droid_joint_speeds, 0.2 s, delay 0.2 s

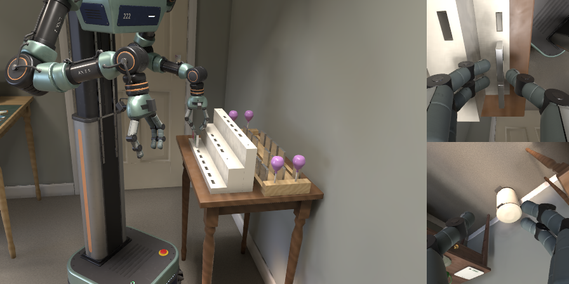R joints -8 32 120 30 -96 -75, 411 -338 265, 21 0 -98, 0 100 0, 56, tips 0 -37 145, 12 36 146, -12 36 146. L joints -35 4 119 2 -82 36, 232 254 122, 4 2 -100, -83 -56 -4, 19, tips 0 18 146, 12 -17 147, -12 -17 147. Torso joints 928. Base. Camera 939 -1027 630, -41 84 -37, 89 46 6

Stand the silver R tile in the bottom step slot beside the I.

[-0.01, 0.01, 0.00, 0.01, 0.01, 0.01, 0.55, 0.000, 0.000, 0.000, 0.000, 0.000, 0.000, 0.000, 0.000, 0.000, 0.68, 0.31, -0.05, 0.38, -0.65, -1.71, 0.84, 0.000, 0.000, 0.000, 0.000, 0.000, 0.000, 0.000, 0.000, 0.000, 0.000, 0.000, 0.000, 0.00]
